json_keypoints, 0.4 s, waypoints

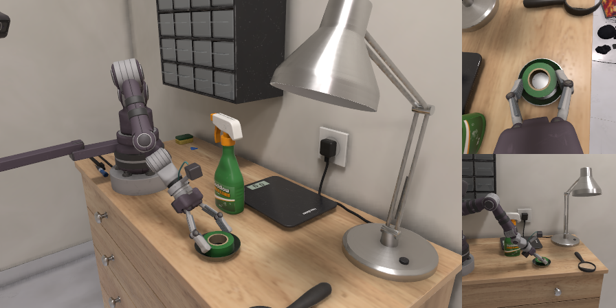R 390 -18 749, 67 25 -70, 35 -94 1, 60. Camera 897 -348 1142, -76 55 -34, 59 80 -2
{"arm": {"points": [309.4, -47.6, 833.1, 376.2, 19.1, 749.0, 404.1, -55.5, 749.7]}}

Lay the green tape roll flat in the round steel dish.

{"arm": {"points": [309.4, -48.1, 831.2, 376.6, 16.5, 747.0, 403.1, -52.8, 747.6]}}
